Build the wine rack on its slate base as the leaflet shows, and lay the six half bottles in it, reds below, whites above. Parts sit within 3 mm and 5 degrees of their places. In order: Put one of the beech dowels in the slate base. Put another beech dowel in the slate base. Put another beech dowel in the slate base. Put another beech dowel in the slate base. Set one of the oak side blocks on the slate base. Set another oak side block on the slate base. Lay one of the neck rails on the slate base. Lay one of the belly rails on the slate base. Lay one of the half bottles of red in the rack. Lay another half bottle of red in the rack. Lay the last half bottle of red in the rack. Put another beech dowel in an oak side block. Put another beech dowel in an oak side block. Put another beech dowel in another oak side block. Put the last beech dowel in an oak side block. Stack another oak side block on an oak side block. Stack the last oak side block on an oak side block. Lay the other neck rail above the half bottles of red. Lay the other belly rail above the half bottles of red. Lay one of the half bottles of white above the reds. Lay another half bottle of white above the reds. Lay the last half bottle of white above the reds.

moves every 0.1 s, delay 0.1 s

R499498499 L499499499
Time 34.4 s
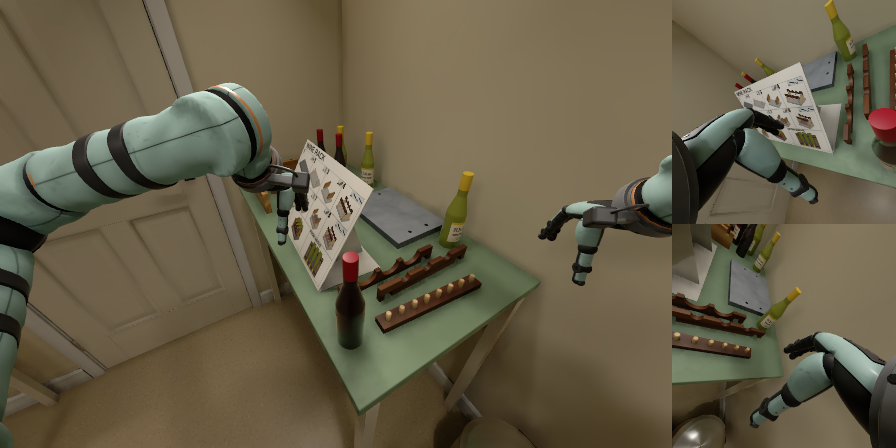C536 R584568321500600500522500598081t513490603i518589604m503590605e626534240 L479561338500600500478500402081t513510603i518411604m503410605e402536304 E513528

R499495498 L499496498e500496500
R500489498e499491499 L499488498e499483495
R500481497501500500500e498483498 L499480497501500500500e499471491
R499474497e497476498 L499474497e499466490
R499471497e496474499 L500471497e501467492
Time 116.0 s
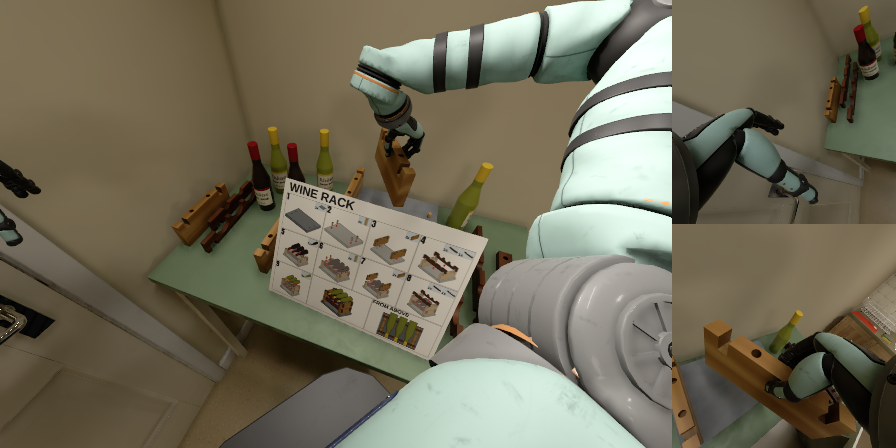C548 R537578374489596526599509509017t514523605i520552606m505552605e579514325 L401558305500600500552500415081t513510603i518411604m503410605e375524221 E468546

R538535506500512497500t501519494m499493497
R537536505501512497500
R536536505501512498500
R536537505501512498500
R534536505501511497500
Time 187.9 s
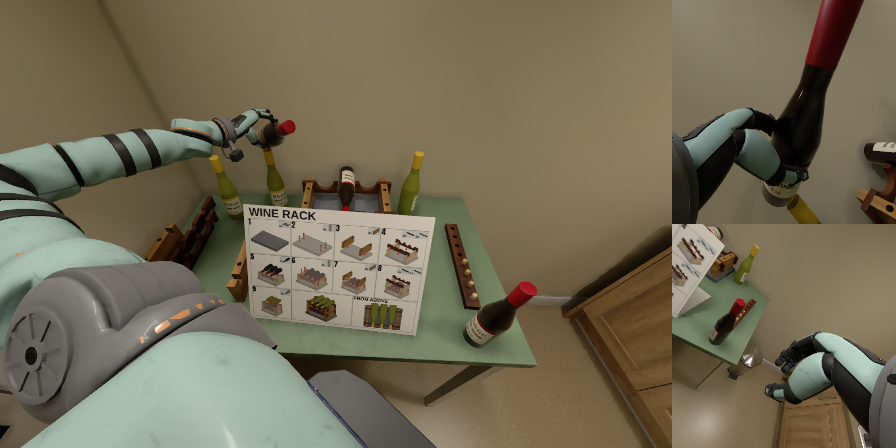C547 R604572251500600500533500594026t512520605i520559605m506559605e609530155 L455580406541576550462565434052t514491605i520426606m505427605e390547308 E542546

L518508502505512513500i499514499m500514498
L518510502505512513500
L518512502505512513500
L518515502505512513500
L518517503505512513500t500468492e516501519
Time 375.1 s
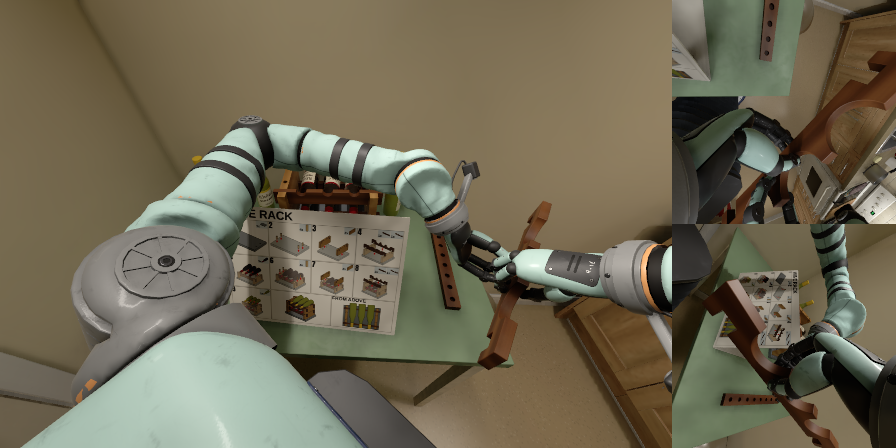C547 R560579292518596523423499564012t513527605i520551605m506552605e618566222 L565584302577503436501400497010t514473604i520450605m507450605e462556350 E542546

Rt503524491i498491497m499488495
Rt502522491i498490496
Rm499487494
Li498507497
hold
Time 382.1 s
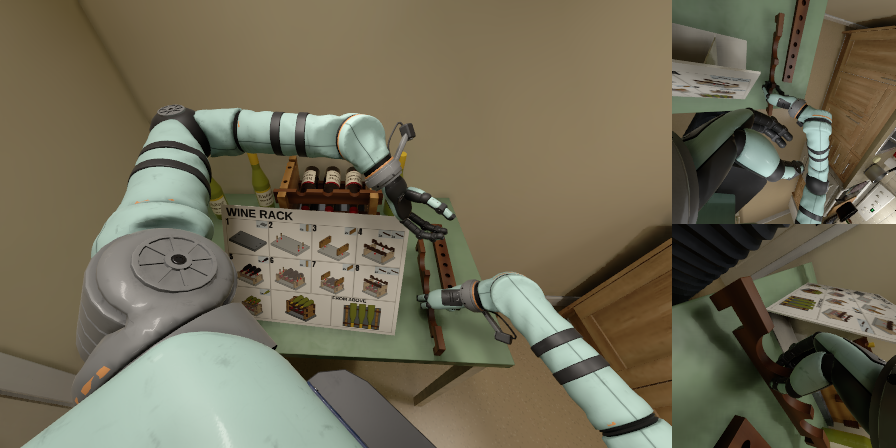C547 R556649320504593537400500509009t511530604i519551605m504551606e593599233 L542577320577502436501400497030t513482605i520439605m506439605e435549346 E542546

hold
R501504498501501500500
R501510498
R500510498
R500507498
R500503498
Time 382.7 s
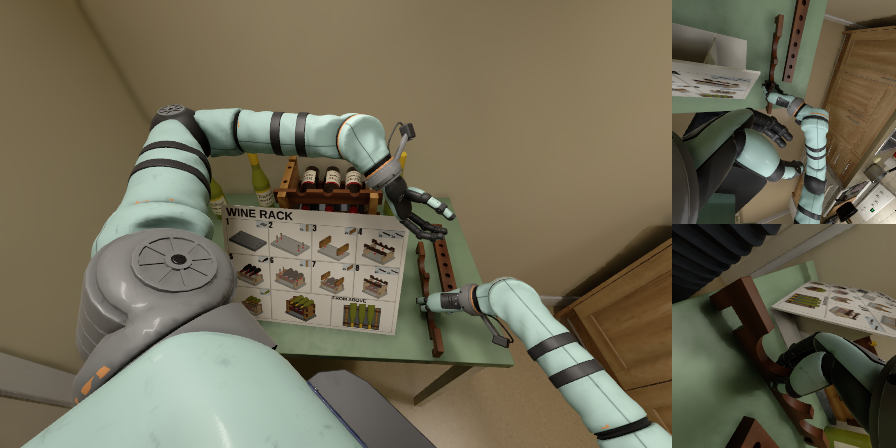C547 R557653319504593537401500510009t511530604i519551605m504551606e591601233 L542577320577502436501400497030t513482605i520439605m506439605e435549346 E542546

hold
hold
Rt502520492m500487493
hold
hold
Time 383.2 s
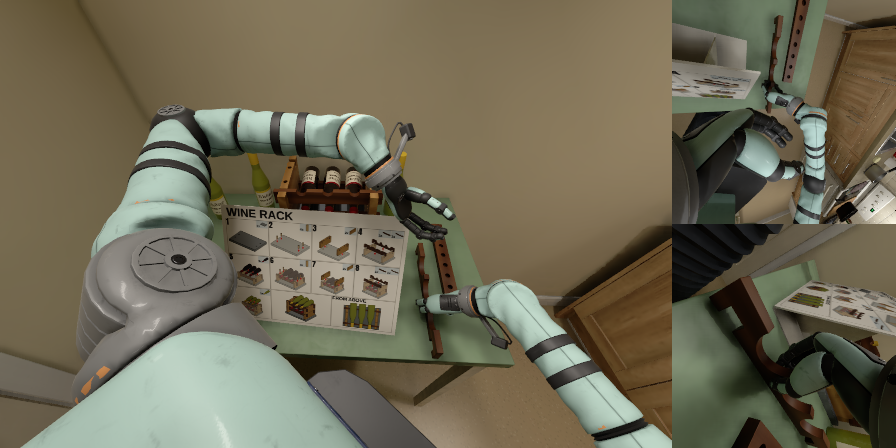C547 R557654319504593537401500510009t511530604i519551605m504551606e591601233 L542577320577502436501400497030t513482605i520439605m506439605e435549346 E542546

hold
R500500499t501511497i500495499m500493497 L498508497505499503500t500499500i500501500m500501500
Rt499500500i500500501m499500500 L496519495510497506500
Rt500499500i500501500m500501500 L495525494512496508500
R500499499t500499500i500502500m500502500 L496528494514495509500
R500498499t500499499i500502499m500502499 L499528494515494510500
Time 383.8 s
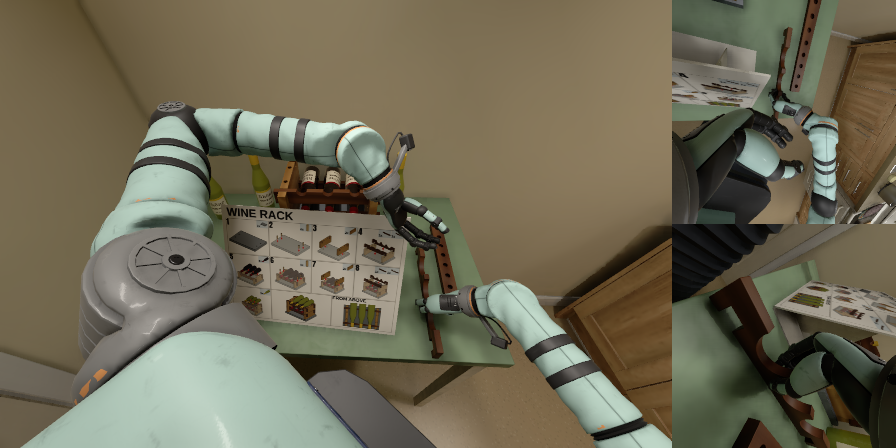C547 R557654319504593537401500510012t511528605i519552605m504552606e591601233 L541585320578516440509401486028t513481605i520440605m506440605e436548346 E542546

R500495498t500498500i500503500m500503500 L502526493515494510500
R500487497t501490499i500508500m500507500 L505524493515493510500
R501479495t501492500 L509522493515491511500
R506470490500501500500i500504501m501504500 L512520493514490511500
R512464484498503501500t501498500i500501500 L515519494512490511500
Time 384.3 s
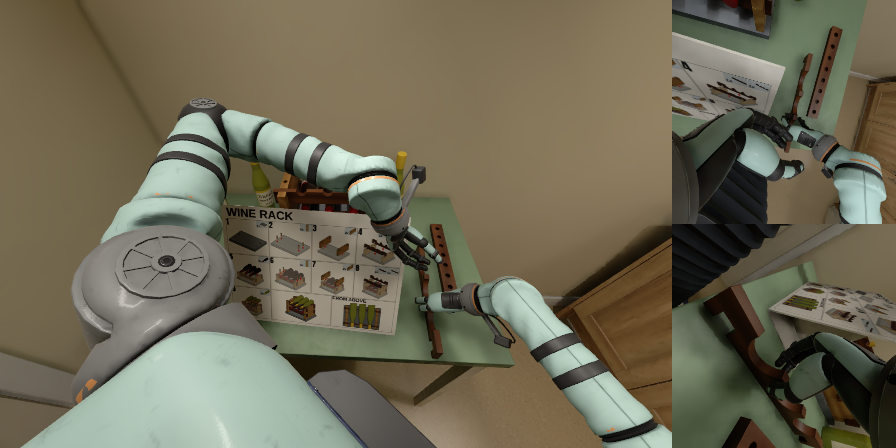C547 R557649318504593537401500510025t512521604i519559605m504558606e593600232 L543601317579545458530412462028t513481605i520440605m506440605e447548349 E542546

R523469476496505502500 L516518496511490512500
R534476470494507503500 L516518497511489513500
R539480467493508504500 L515519498510488513500
R539481466493509504500 L514520499509488513500
R538481466493509503500 L511520501508489514500
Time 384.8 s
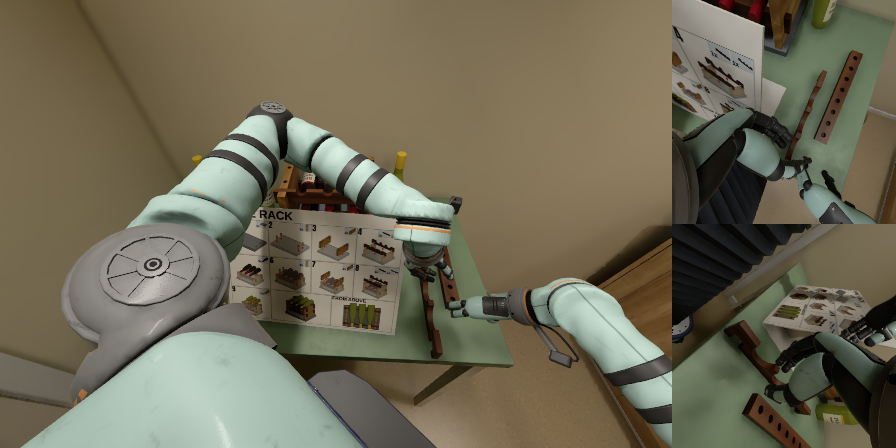C547 R570635306504595530402498521028t513519604i519560605m505559606e607592219 L550613317572568485556430455028t513481605i520440605m506440605e473550349 E542546

R537480466492509503500 L509520503507489514500
R537481466492509503500 L507520505506488513500
R537481466493509503500 L505521506505488514500
R537481466493509502500 L504521506505488514500
R537480466493509502500 L504520506505489514500
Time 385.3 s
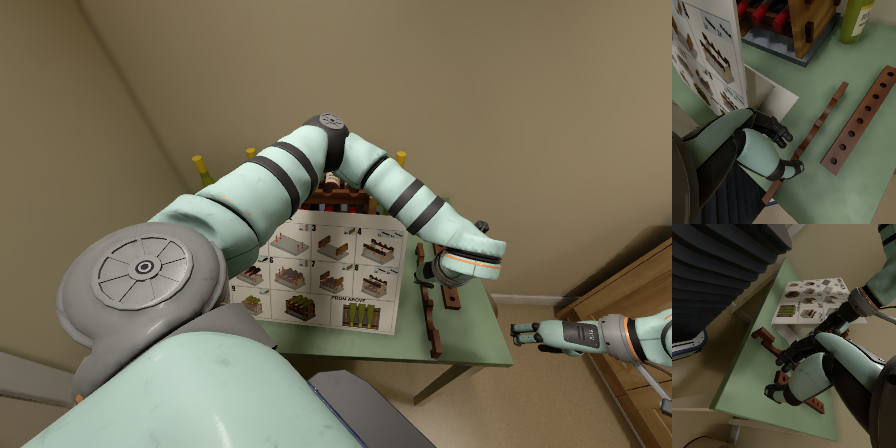C547 R591625287503598517408497538028t513519604i519560605m505559606e617582201 L555626320552585508581454463028t513481605i520440605m506440605e494552342 E542546

R535481467493509502500 L503519507504489514500
R533482469493508502500 L502518507504489514500
R529483472494507502500 L502517507504489514500
R523486477495506502500 L502515507504490514500
R517490483496505501500 L502512506503492512500
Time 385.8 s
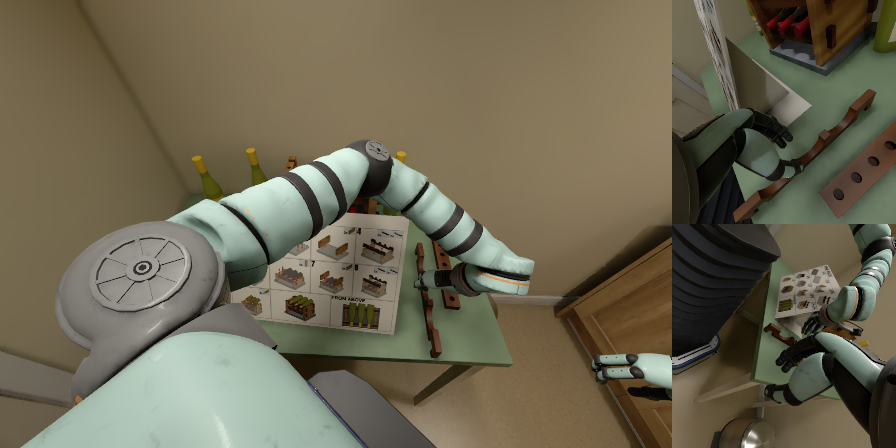C547 R610615269501600505415498553028t513519604i519560605m505559606e620570186 L556637325524594523596481480028t513481605i520440605m506440605e510558332 E542546

R512492488497503501500 L502509505502493509500
R505494493 L501507503502495507500
L500504502502497505500
L499501501501498503500
hold
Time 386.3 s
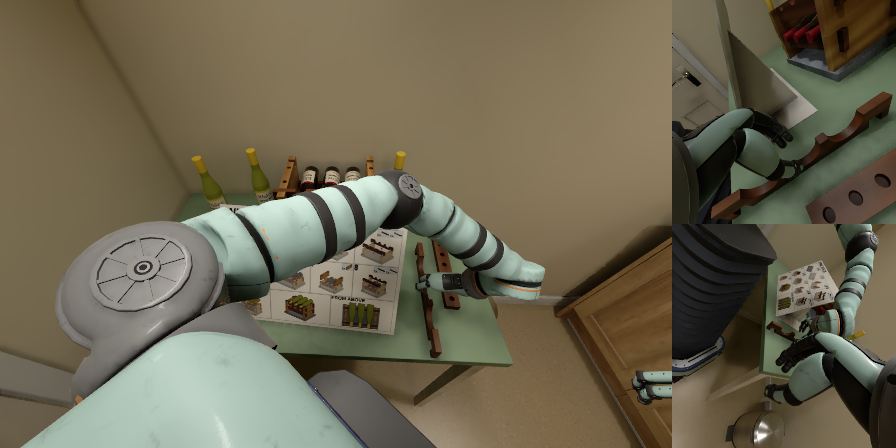C547 R616612264500600501418499557028t513519604i519560605m505559606e620566182 L557643328503596529600499491028t513481605i520440605m506440605e518564321 E542546

hold
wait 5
L498499500
R497498501 L497499502
hold
hold
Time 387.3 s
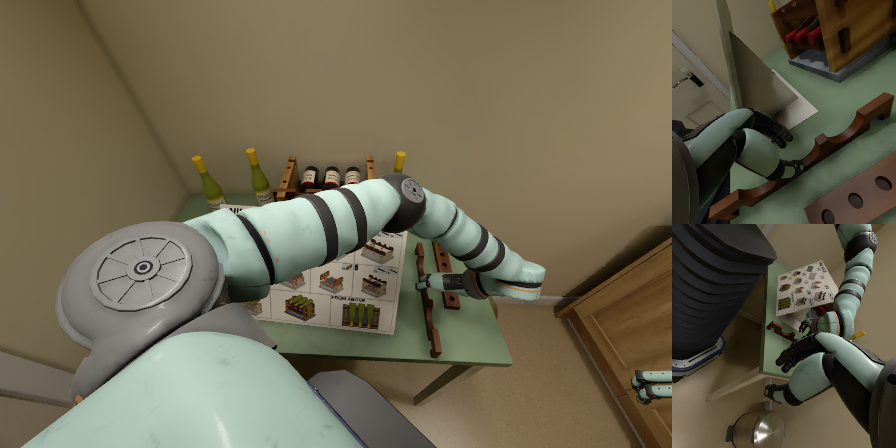C547 R615612264500600501418499557028t513519604i519560605m505559606e620566182 L557643328502596529600500492028t513481605i520440605m506440605e519564320 E542546

hold
L498509502500501499500
L498520505501501499500
L498522504
L498520503
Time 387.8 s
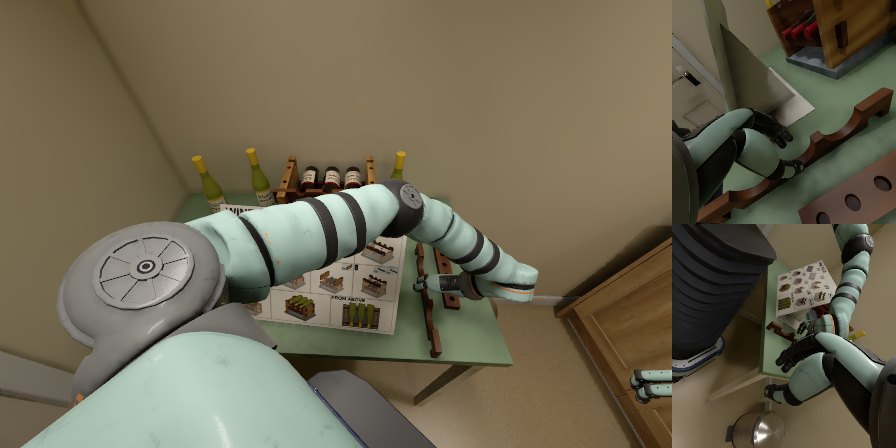C547 R615612264500600501418499557028t513519604i519560605m505559606e621566182 L557648329503596529600500491028t513481605i520440605m506440605e519567319 E542546

L499516502500500499500
L499511501
hold
L498500500
hold
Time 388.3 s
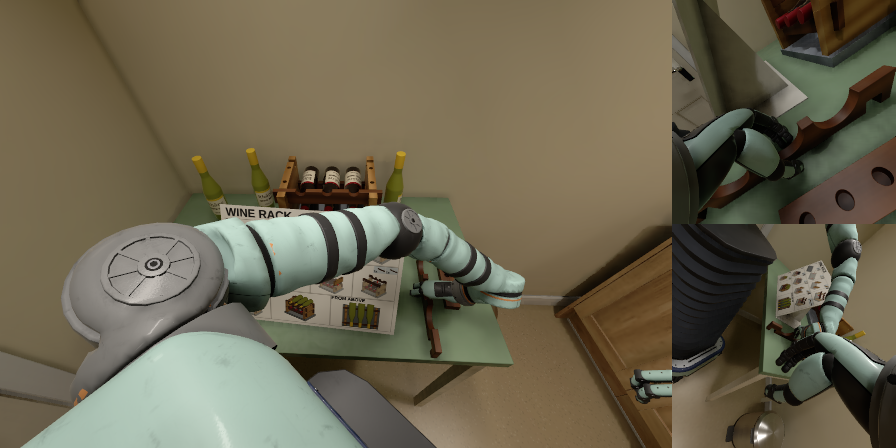C547 R615612264500600501418499557028t513519604i519560605m505559606e621566182 L557656330503595530600499491028t513481605i520440605m506440605e519574315 E542546

hold
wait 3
Lt500495500i500505500m500505500
hold
Lt499495500i500505500m500505500
Lt499496500i500505500m500505500
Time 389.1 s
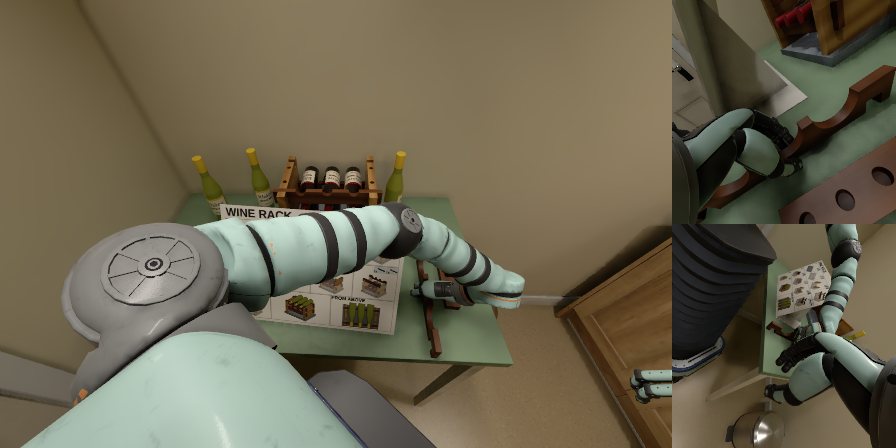C547 R615612264500600501418499557028t513519604i519560605m505559606e621566182 L557656330504595530600499491020t513477605i520444605m506444605e519574315 E542546

Lt500496500i500505500m500505500
Lt500495500i500505500m500505500
Lt500495500i499506500m500506500
Lt500499500i499501500m499501500
Lt501493497i499503498m499503498
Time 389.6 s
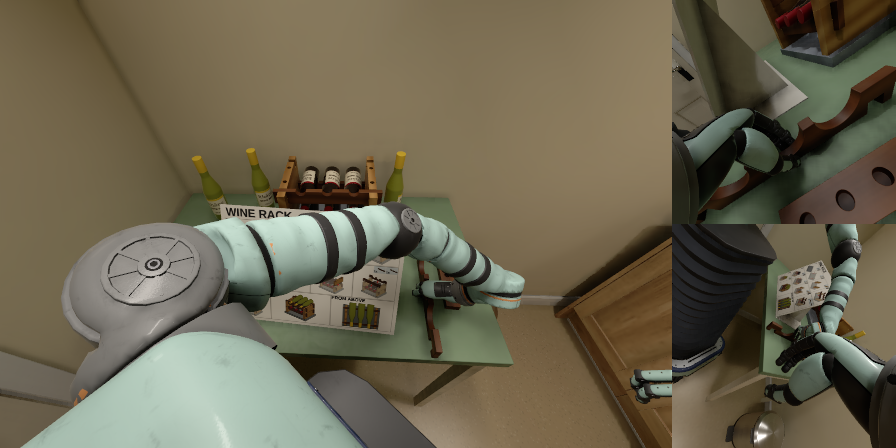C547 R615612264500600501418499557028t513519604i519560605m505559606e621566182 L557656331504595530600499491011t513473605i520450606m506450606e519574315 E542546

Lt501486495i499506497m499506496
Lt502483494i499508497m500508496
hold
L499492502500501500500
L499482505m499507497
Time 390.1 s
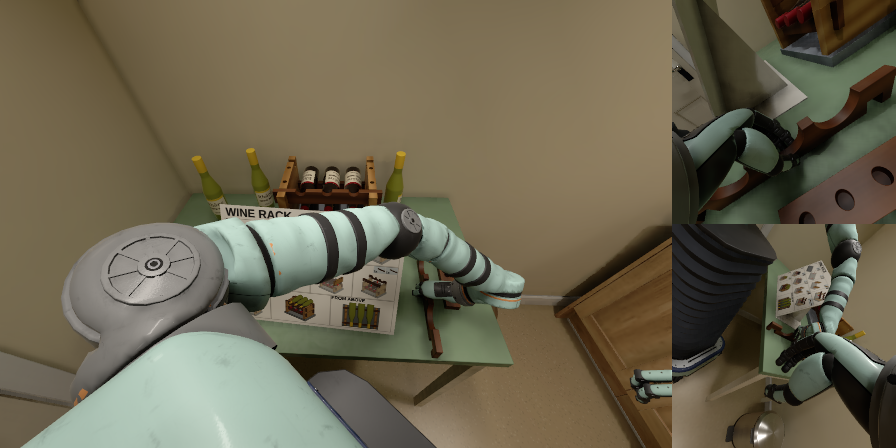C547 R615612264500600501418499557028t513519604i519560605m505559606e620566182 L557656331504595530600499491009t513472604i520450605m506450605e519574315 E542546

L500473515501503499500
L502469529501506499500
L503467538501508500500
L502465541501509500500
L502464541501510500500
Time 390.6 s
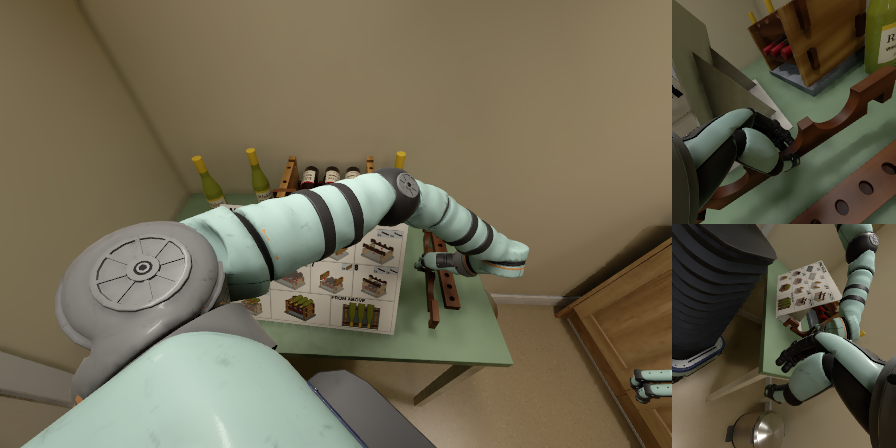C547 R615612264500600501418499557028t513519604i519560605m505559606e621566182 L559641344507595530598499481009t513472604i520450605m505450605e517563323 E542546

L501463541501511500500
L499462541501511500500
L497462540501511499500
L495461539502513499500
L491460537501515500500e478477518
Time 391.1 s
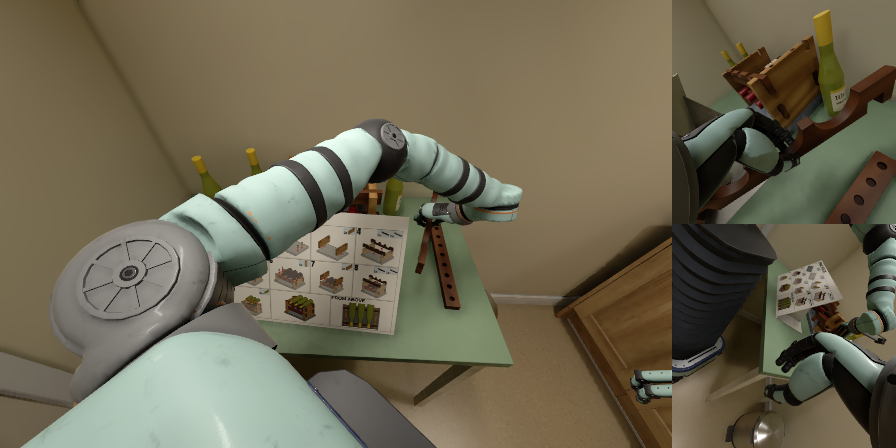C547 R615612264500600501418499557028t513519604i519560605m505559606e620566182 L559621367514594529592498460009t513472604i520450605m505450605e511548331 E542546

L485460535500516500500e472473519
L478462532500517500500e465471519
L471464529500518500500
L464468526499518501500
R498499500 L459474524498518501500
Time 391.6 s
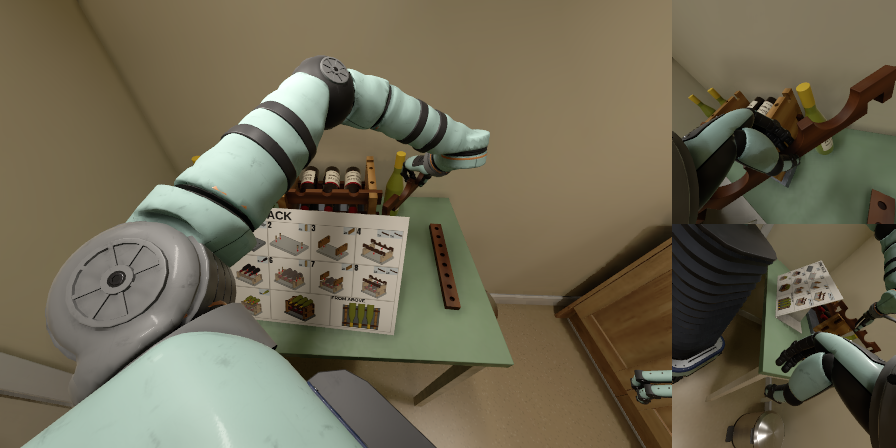C547 R615612264500600501418499557028t513519604i519560605m505559606e620566182 L549601385523595523574499433009t513472604i520450605m505450605e492532341 E542546

L456479525498518500500
L454483528498518500500
L454488530498517501500
L454492531498517501500
L456496532499517500500
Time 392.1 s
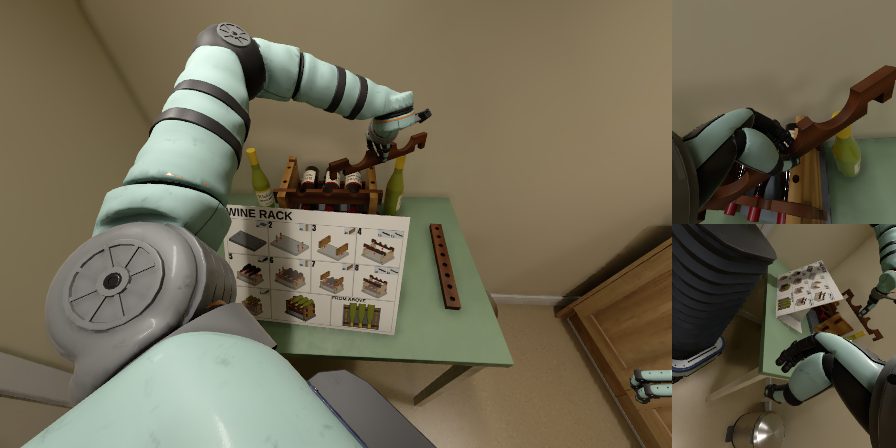C547 R615612264500600501418499557028t513519604i519560605m505559606e621566182 L526592400527596511547497412009t513472604i520450605m505450605e462524347 E542546

L457501534500517499500
L458507534501518499500
L460512531501518500500t501485495
L463515526502517500500
L469517520502515499500
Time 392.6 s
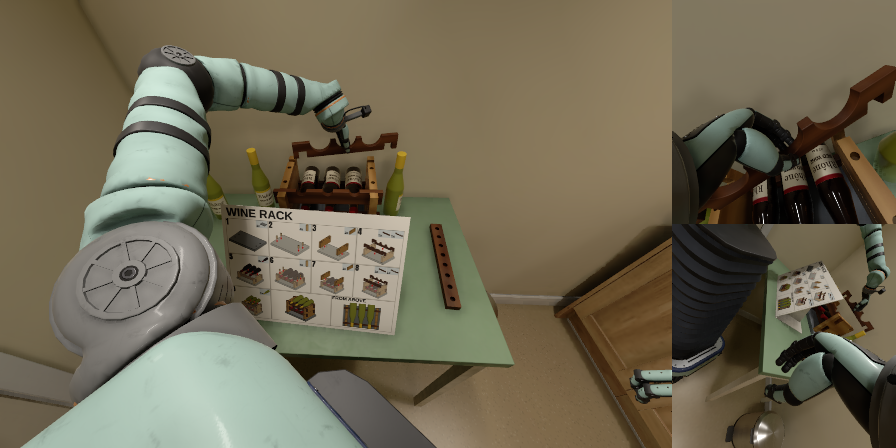C547 R616612264500600501418499557028t513519604i519560605m505559606e621566182 L503596418529596501515497401009t513472604i520450605m505450605e442530346 E542546

L476516515502513499500
L483514510502509500500
L490511505501505500500
L495507502501503500500
L498503499
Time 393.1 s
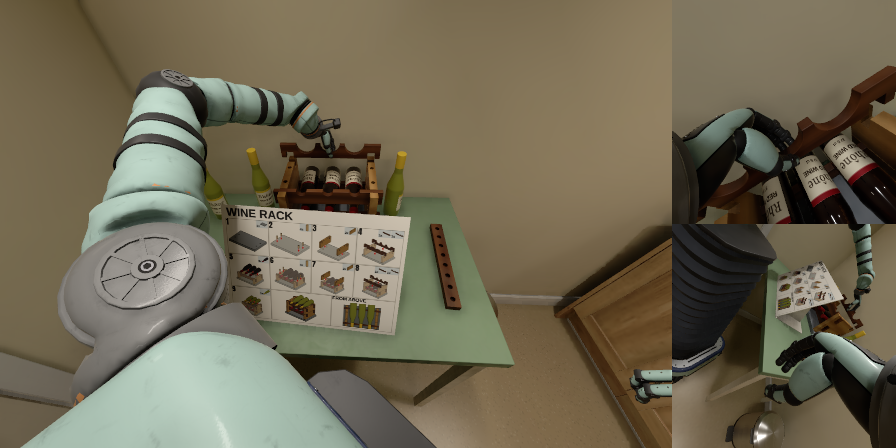C547 R616612264500600501418499557028t513519604i519560605m505559606e621566182 L493605424530595498496499400009t512472604i520451605m505450605e437537346 E542546

hold
hold
hold
L500498499
hold
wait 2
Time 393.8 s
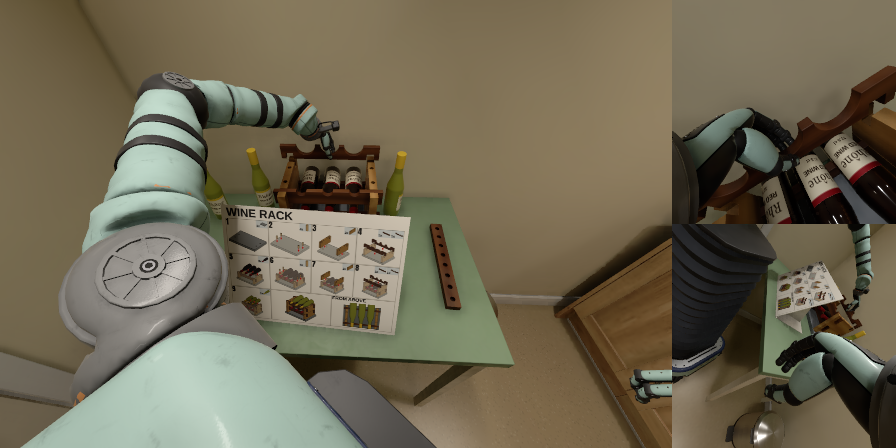C547 R616612264500600501418499557028t513519604i519560605m505559606e621566182 L493606424530595499496500400009t512472604i520451605m505450605e437538346 E542546

hold
L500497498
L501497497
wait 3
L501505497499498500500
L502512496498497500500
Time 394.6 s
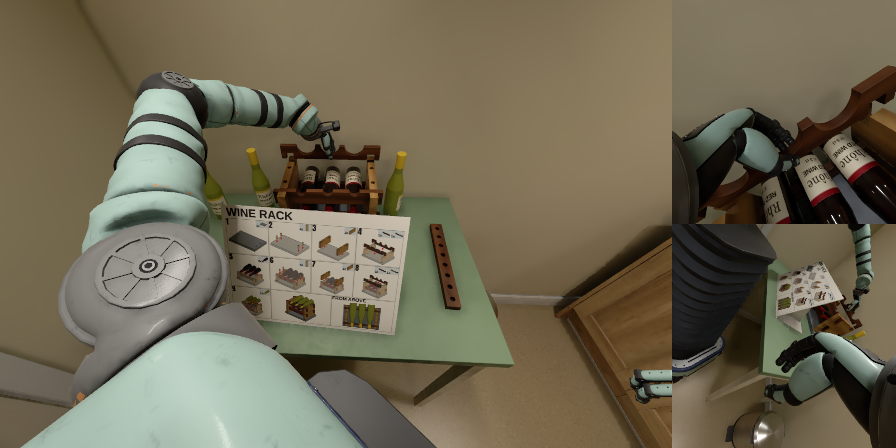C547 R616612264500600501418499557028t513519604i519560605m505559606e621566182 L493605424530595499496500400009t512472604i520451605m505450605e437537346 E542546

L502512497
L501509498
hold
hold
L499498498
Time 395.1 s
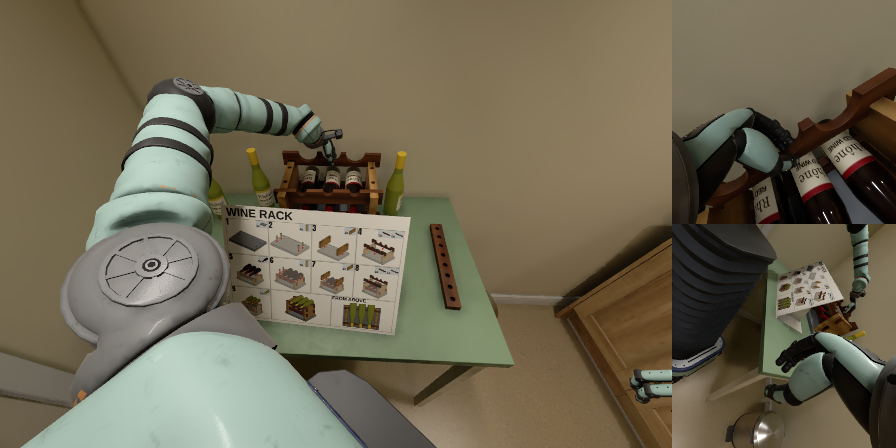C547 R616612264500600501418499557028t513519604i519560605m505559606e621566182 L494611423530595498498498400009t512472604i520451605m505450605e439540347 E542546

hold
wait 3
L499498499
L499499500500499499500
L499501500
L499502499500499499500
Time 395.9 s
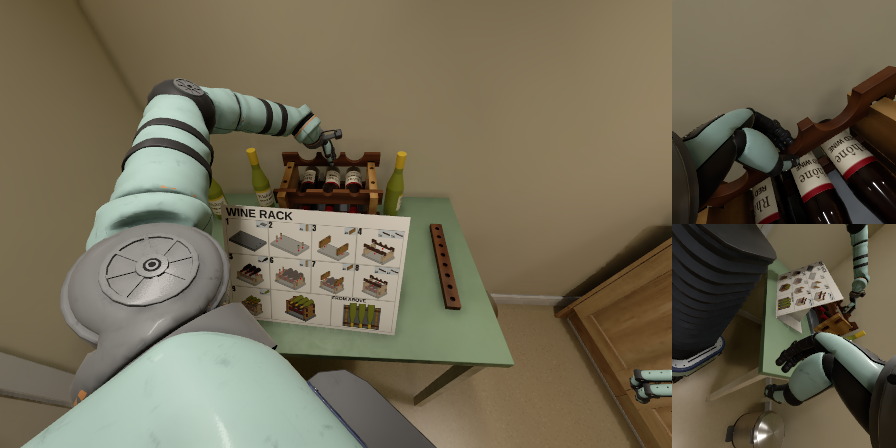C547 R616612264500600501418499557028t513519604i519560605m505559606e621566182 L494612424531595498499498400009t512472604i520451605m505450605e439540347 E542546

L499501499
L500499500
L500498499
L500498497
L500499497
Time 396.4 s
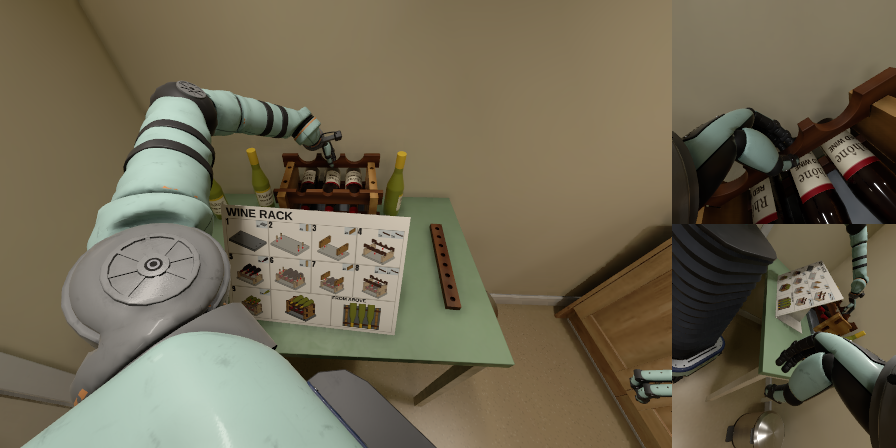C547 R616612264500600501418499557028t513519604i519560605m505559606e621566182 L494613424531595498500498400009t512472604i520451605m505450605e439541347 E542546

L499500499
L499501499
L500502499
L500503498
L499503498
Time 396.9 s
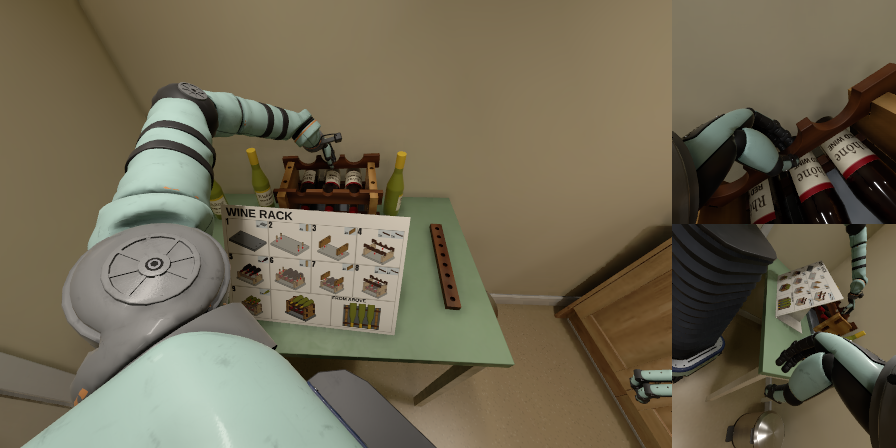C547 R616612264500600501418499557028t513519604i519560605m505559606e621566182 L494614424531595498500498400009t512472604i520451605m505450605e439541347 E542546

L499503498
L500503498
L500503499
L500503499
L500502498
